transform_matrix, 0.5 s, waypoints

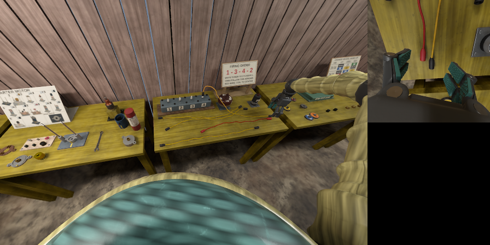R 909 -574 869, 1 0 -100, 100 -2 1, 87. Base. Camera 127 11 1548, 63 10 -77, 16 -99 0
matrix: 0.015 1.000 0.010 0.909 1.000 -0.015 -0.001 -0.574 -0.001 0.010 -1.000 0.869; gripper: 0.087
base: 0.000 0.000 0.000

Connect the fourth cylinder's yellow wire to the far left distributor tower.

matrix: -0.221 0.975 0.008 0.920 0.975 0.221 0.003 -0.548 0.002 0.009 -1.000 0.835; gripper: 0.029
